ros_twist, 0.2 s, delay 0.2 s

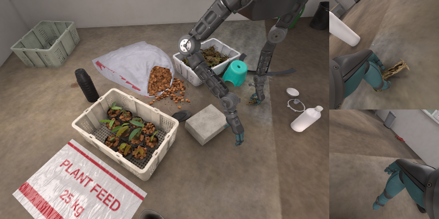R 366 -353 288, 0 0 -100, 100 0 0, 96, tips 15 -12 123, 21 106 124, 4 106 125, -13 107 122. L 132 211 19, -17 0 -99, -99 1 17, 26, tips 15 -18 124, 15 -73 125, 6 -44 74, -10 -40 66. Base. Camera 598 -916 1130, -54 28 -79, 47 88 0

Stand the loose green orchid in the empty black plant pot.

right_twist: {linear: {x: 0.000, y: 0.000, z: 0.000}, angular: {x: 0.00, y: 0.00, z: 0.00}}
right_gripper: {position: 0.096}
right_thumb: {thumb_x: 0.000, thumb_y: 0.000, thumb_z: 0.000}
right_index: {index_x: 0.000, index_y: 0.000, index_z: 0.000}
right_middle: {middle_x: 0.000, middle_y: 0.000, middle_z: 0.000}
right_ring: {ring_x: 0.000, ring_y: 0.000, ring_z: 0.000}
left_twist: {linear: {x: 0.000, y: 0.000, z: 0.000}, angular: {x: 0.00, y: 0.00, z: 0.00}}
left_gripper: {position: 0.028}
left_thumb: {thumb_x: 0.000, thumb_y: 0.000, thumb_z: 0.000}
left_index: {index_x: -0.003, index_y: -0.008, index_z: -0.002}
left_middle: {middle_x: 0.000, middle_y: 0.000, middle_z: 0.000}
left_ring: {ring_x: 0.000, ring_y: 0.000, ring_z: 0.000}
cmd_vel: {linear: {x: 0.000, y: 0.000}, angular: {z: 0.00}}
